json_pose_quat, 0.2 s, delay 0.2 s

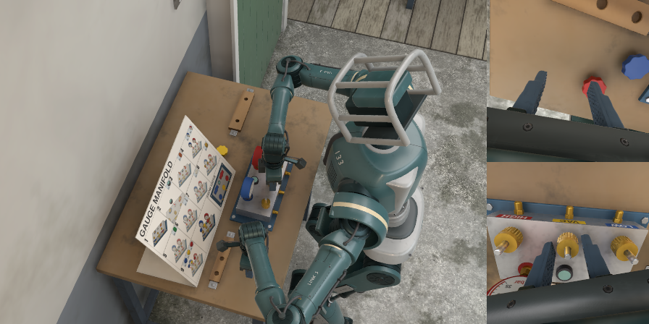R 313 2 74, 0 0 -100, -31 95 0, 36. L 295 285 62, 0 0 -100, 8 -100 0, 56. Base. Camera 80 984 1784, 17 -51 -85, -95 -30 -1
{"right": {"position": [0.313, 0.002, 0.074], "rotation": [0.001, 0.158, -0.987, -0.002], "gripper": 0.036}, "left": {"position": [0.295, 0.285, 0.062], "rotation": [0.000, -0.999, -0.040, -0.001], "gripper": 0.056}, "base": [0.000, 0.000, 0.000]}

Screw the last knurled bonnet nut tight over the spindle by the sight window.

{"right": {"position": [0.313, 0.001, 0.074], "rotation": [0.001, 0.574, -0.819, -0.005]}}
